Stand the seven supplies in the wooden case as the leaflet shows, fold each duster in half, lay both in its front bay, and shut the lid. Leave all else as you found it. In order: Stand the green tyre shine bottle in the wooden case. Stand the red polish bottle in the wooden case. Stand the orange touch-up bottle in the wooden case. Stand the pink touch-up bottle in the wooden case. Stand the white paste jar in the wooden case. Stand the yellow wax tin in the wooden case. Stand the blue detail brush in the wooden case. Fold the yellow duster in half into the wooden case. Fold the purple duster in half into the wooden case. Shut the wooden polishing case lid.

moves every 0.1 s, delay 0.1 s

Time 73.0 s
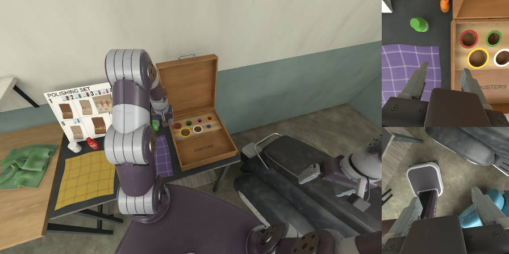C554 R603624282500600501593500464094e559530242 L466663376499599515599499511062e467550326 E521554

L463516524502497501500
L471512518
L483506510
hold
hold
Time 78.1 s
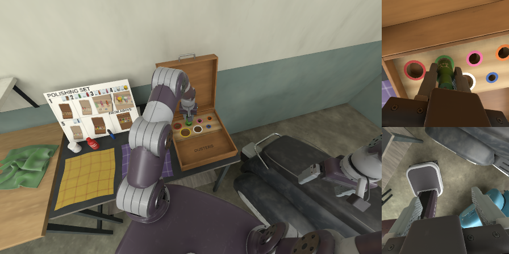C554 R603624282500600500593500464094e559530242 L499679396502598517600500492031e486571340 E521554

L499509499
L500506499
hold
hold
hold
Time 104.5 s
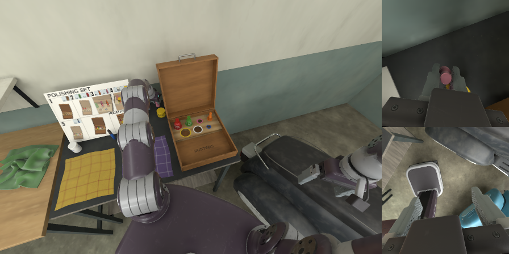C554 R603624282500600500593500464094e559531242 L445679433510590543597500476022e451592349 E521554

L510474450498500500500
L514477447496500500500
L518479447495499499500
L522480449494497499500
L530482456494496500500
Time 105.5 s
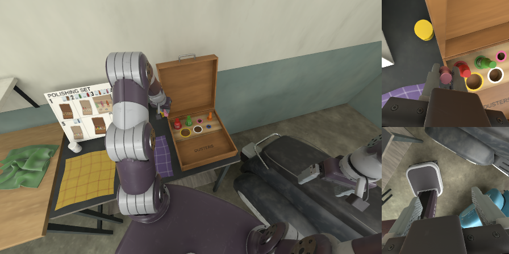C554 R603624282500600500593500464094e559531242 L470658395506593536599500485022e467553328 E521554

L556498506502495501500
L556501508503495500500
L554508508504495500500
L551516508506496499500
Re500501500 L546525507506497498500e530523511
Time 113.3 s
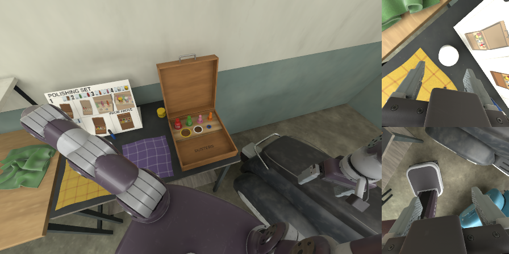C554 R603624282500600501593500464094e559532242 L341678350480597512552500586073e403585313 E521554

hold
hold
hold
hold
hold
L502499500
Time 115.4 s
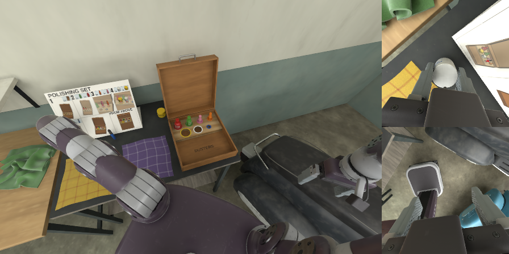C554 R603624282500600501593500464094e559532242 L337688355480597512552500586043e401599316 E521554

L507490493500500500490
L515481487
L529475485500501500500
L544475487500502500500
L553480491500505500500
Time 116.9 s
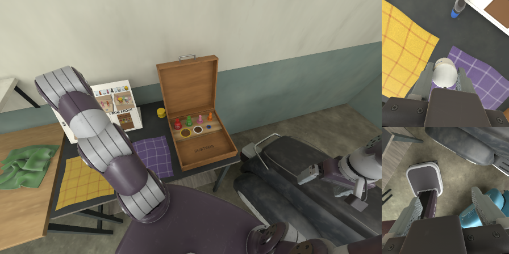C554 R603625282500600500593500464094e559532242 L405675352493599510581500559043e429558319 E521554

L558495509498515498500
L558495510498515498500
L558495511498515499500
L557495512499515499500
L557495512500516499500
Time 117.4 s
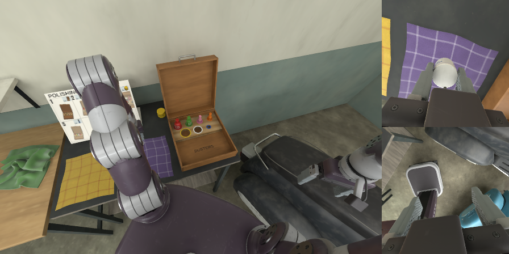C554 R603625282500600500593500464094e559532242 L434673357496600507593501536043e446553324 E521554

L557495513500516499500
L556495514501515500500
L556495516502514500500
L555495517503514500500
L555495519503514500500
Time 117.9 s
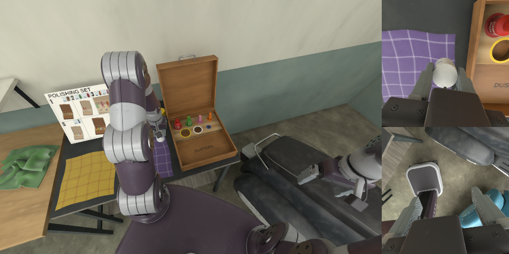C554 R603625282500600500593500464094e558532242 L463671364497600509599502510043e464552327 E521554

L555495520504513499500
L555495522505512499500
L555496523507512498500
L555497524508511497500
L554499524508510497500
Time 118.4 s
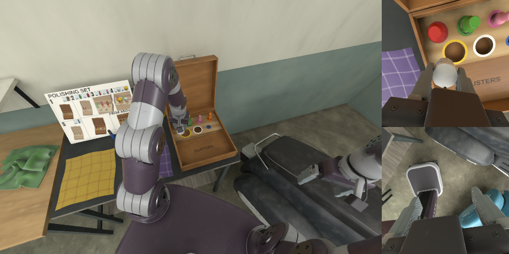C554 R603625282500600500593500464094e558532242 L491669375501598517599502488043e480554328 E521554

L551505523506508498500
L546512520503506498500
L532518513
L518519507501501499500
L507512503
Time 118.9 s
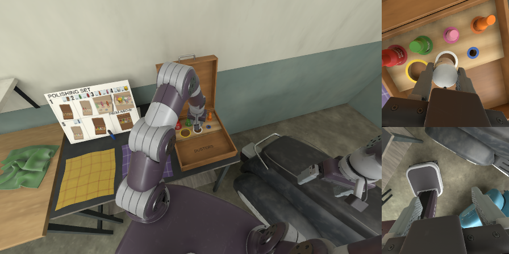C554 R602625282500600501593500464094e558532242 L513676385505597523598500478043e493564333 E521554

hold
L500499499
hold
hold
L499502500
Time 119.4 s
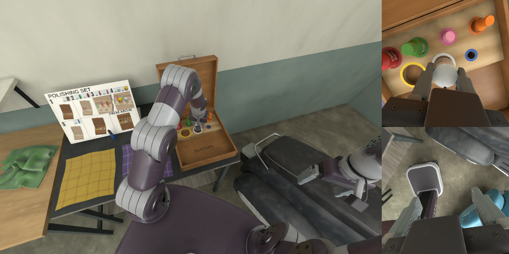C554 R602625282500600501593500464094e558532242 L514677385505597524598500478043e494565334 E521554

L498505500
L498507499
L499508499
L500508499
L500508499
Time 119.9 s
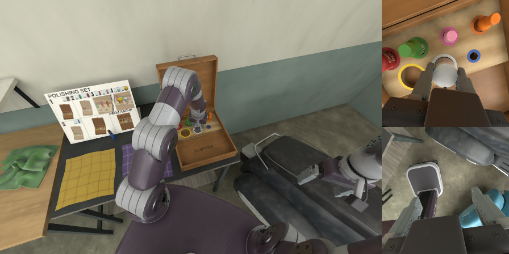C554 R602625282500600501593500464094e558532242 L513681385505597523598500478043e494567335 E521554

L499505499
hold
hold
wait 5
L499504499
L499509499
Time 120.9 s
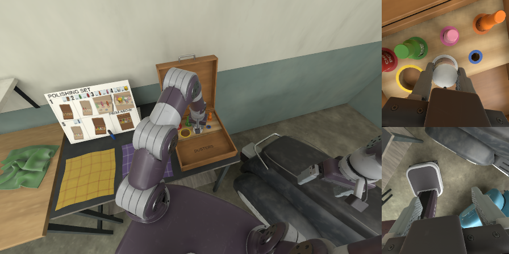C554 R602625282500600501593500464094e558532242 L513683385505597523598500478043e494569336 E521554

L499510499
L500507499500500500510
L500503499500500500509
hold
hold
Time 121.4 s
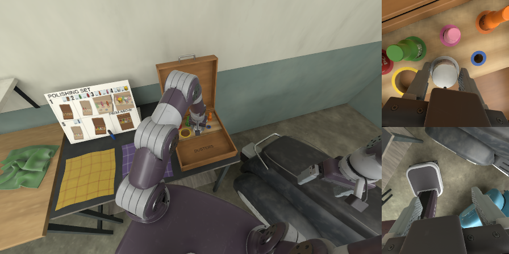C554 R602625282500600501593500464094e558532242 L513687385505597523598500478052e495572337 E521554

L499498499
L499493499
L499488499
L500482499
L499478499
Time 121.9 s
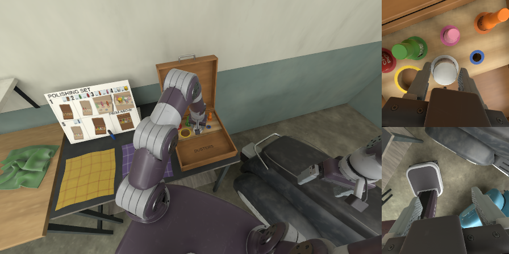C554 R602625282500600500593500464094e558532242 L513684385505597523598500478052e495570336 E521554

L494473499
L486471497500502500500
L473471496501506499500
L461475495501510499511
L452483498502513499500
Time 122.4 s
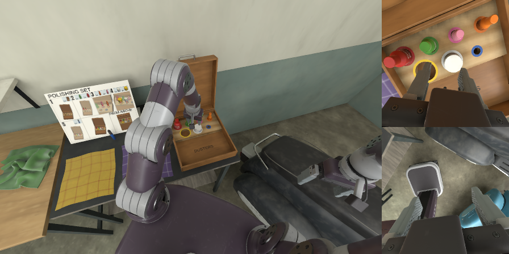C554 R602625282500600500593500464094e558532242 L505670384507597524596499472052e489560331 E521554

L447491502502516498503
L445498506502518498500
Re500501500 L445501509503519498500e461504507
L446504511503519499500
L448507514503519499500
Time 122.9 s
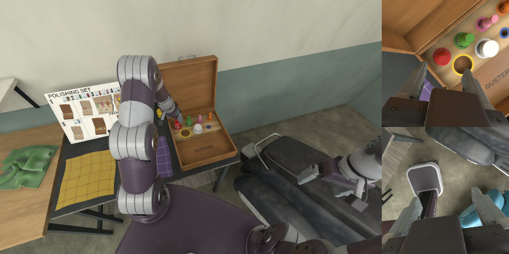C554 R603625282500600501593500464094e558533242 L475668388519595524582498442066e465557332 E521554

L451510520503519499500
L456512527503519498500
L464515536503517499500
L473517542503515499500
L481516542503512499500
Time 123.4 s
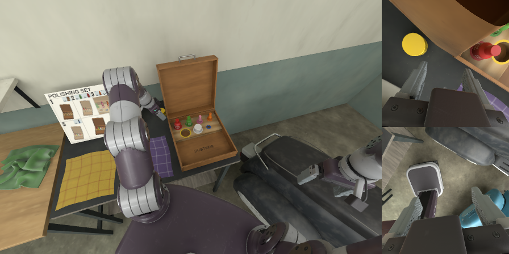C554 R603625282500600501593500464094e559533242 L456674402529593521561498421066e452570339 E521554

L486514539502509500500
L491511533
L495508526
L499504515
hold
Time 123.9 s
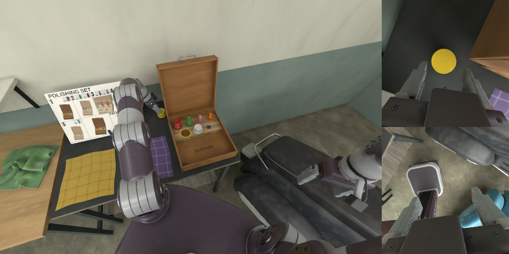C554 R603625282500600501593500464094e559533242 L450680418532593518552499415066e447592348 E521554

hold
L501498500501500500500
hold
hold
hold
hold
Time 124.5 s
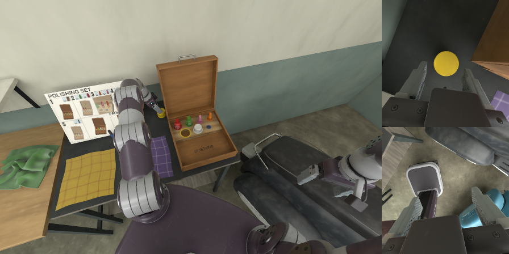C554 R603625282500600500593500464094e559533242 L450681419532593519552500415066e447594349 E521554

L501498498
L502498498
hold
hold
hold
L503510500
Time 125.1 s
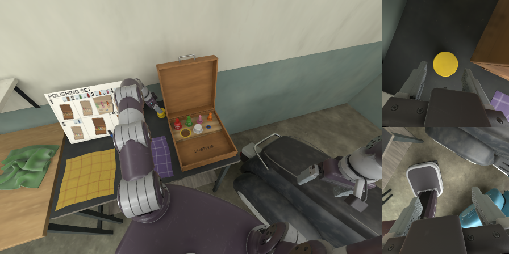C554 R603625282500600500593500464094e558533242 L450680419532593520552500415066e447594349 E521554

L507520502
L508523503
L507518503
L504510501
hold
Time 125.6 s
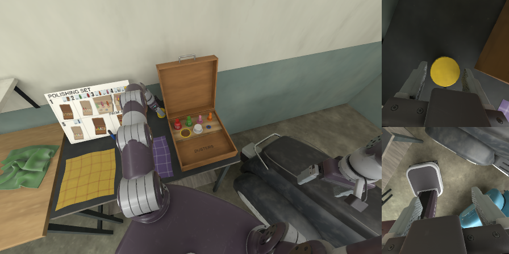C554 R603625282500600500593500464094e558533242 L453689420532593519552499415066e449602350 E521554

hold
L500499499501500500460
L500499499501500500460
L501499499500500500460
L501499499500500500490
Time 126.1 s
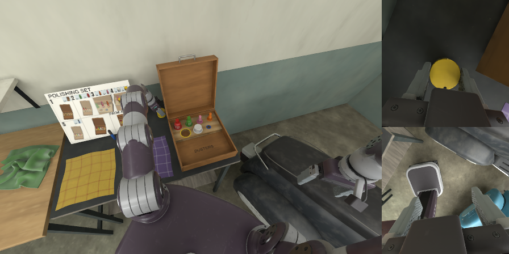C554 R603625282500600501593500464094e558533242 L453690421532593520552500415053e449602351 E521554

L500497498500500500490
L497491493500500500490
L494483487500499500500
L494475481500494500500
L495471477500489500500
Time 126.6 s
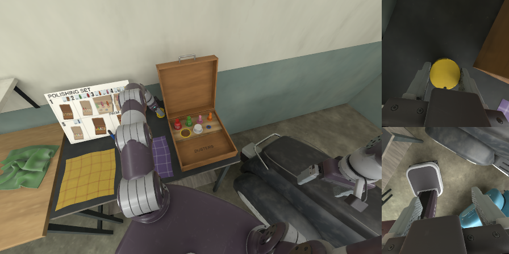C554 R603625282500600500593500464094e558533241 L452687418532593520553500415053e448597349 E521554

L497468475499485500500
L499468474499483500500
L502469475499482500500
L504471476499482500500
L507474478499482500500
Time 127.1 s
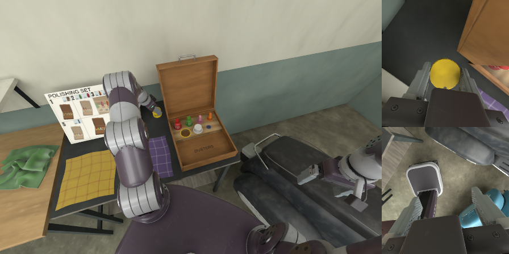C554 R603625282500600500593500464094e559533242 L451672407525592528573501432053e449573340 E521554

L510477479499482500500
L515479480498481500500
L518482481498481500500
L521485482498481500500
L522487484498482500500
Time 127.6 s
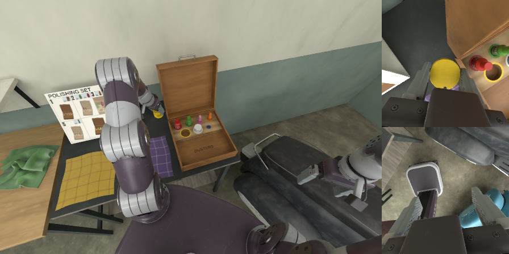C554 R603625282500600500593500464094e559533242 L456661397515593534592500460053e457557330 E521554

L523489486498482501500
L524491487498481501500
L526493488499481501500
L526494488500481500500
L526494488500481500500
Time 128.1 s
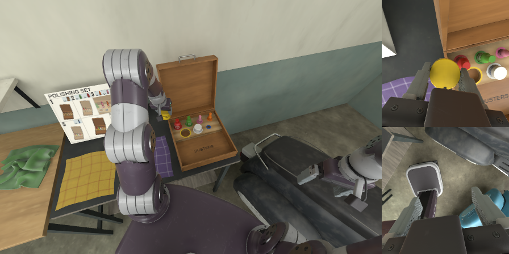C554 R603625282500600500593500464094e558533242 L470656389501594534600501496053e470548324 E521554

L527496488500481501500
L528499488501481501500
L528503488501481501500
L527510488502481500500
L525517489502481500500
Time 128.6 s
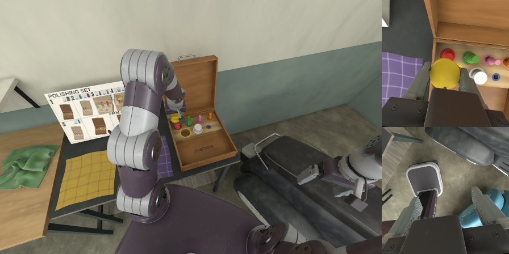C554 R603625282500600500593500464094e558533242 L484656383488594533596502529053e481550321 E521554

Re500501500 L521525491502482499500e522517510
L516530493502484499500
L511532495502487499500
L507530496501490500500
L504525497501494500500
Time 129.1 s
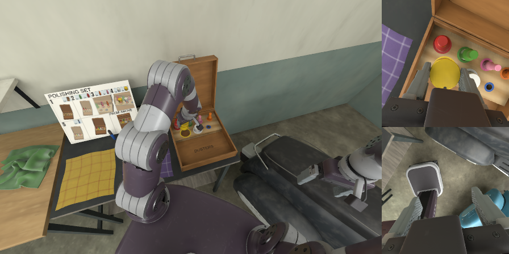C554 R602625282500600500593500464094e558533242 L493670380480593531585501553053e489558326 E521554

L502519498
L500510498
L500502499500500499500
hold
L499499499
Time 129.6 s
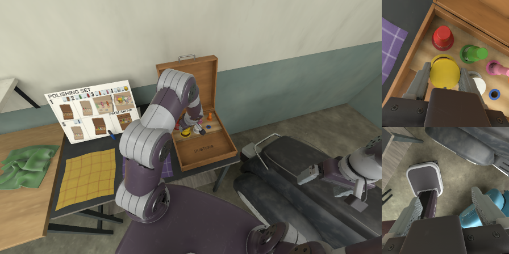C554 R602625282500600501593500464094e558533242 L494678379478593531582500558053e492565328 E521554

L499500499
L499503500
L499506500
L499508499
L499508499
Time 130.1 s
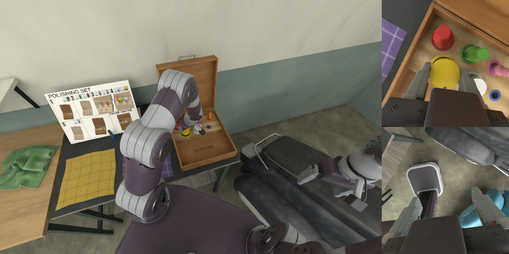C554 R603625282500600501593500464094e558533242 L494680380478593531582500558053e492566329 E521554

L499508499
L499508499
L499505499
hold
L500499499
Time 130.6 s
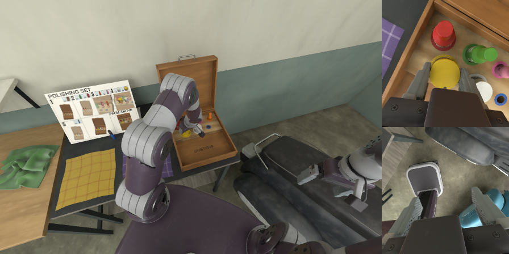C554 R602625282500600501593500464094e558533242 L494684379478593531582500558053e493570330 E521554

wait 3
L499499500
L498499500
hold
L499499499
hold
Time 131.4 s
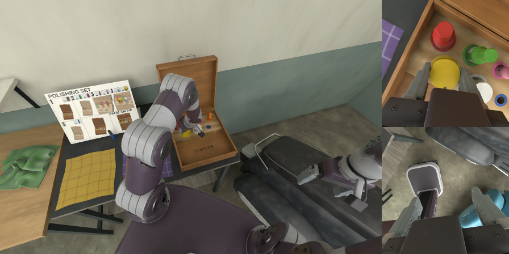C554 R603625282500600501593500464094e558533242 L493684380478593531582500558053e492570331 E521554

hold
L499505499
L499509499
L499509499
L500506499500500500510
L500503499500500500509
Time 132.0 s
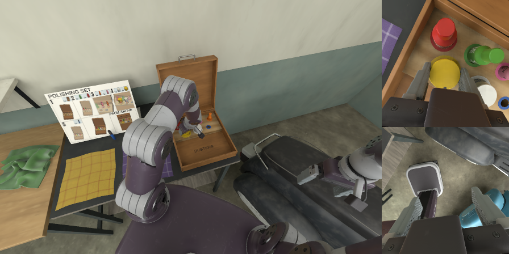C554 R602625282500600500593500464094e558533242 L493688380478593531582500558055e493573332 E521554

hold
hold
L500497499
L500486499
L498473499
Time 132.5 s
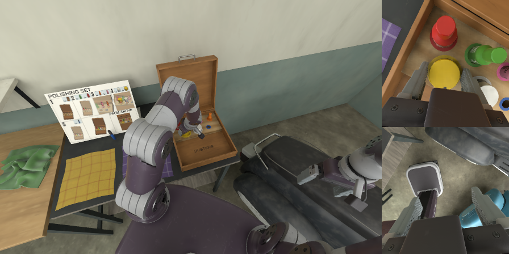C554 R603625282500600500593500464094e558533242 L494688379478593530582500558062e493573332 E521554

L493465499
L485465497
L471469495498499500500
L459475493496499500488
L450483492493499500500
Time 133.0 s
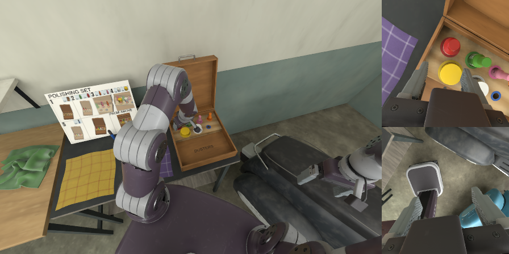C554 R602625282500600501593500464094e558533242 L485672379479593529581500558059e487560327 E521554

L447489491491499499497
L447494490492498498500
L447497491495498497500
L446499491496498497500
L446499491497497497500
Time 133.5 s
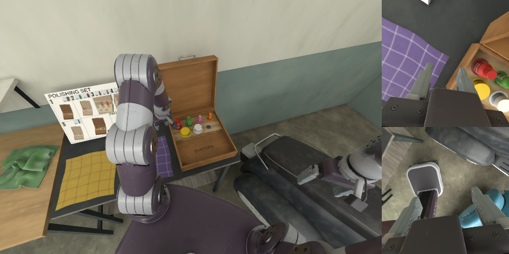C554 R603625282500600501593500464094e558533242 L456668374483597518580503560046e467553327 E521554

L446499492498497497500
L447499493499498498500
L446499492500498498500
L446499492500498499500
L446499493500498499500
